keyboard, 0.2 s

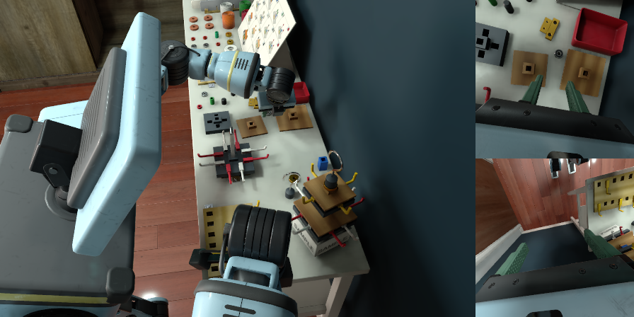R 13 654 266, 0 100 0, -13 0 99, 110. L 82 905 999, -6 90 44, 99 0 13, 46. Base. Camera 1837, -3 75 66, 100 3 0

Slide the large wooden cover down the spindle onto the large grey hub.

L> d34 f2 w24 i8 j1
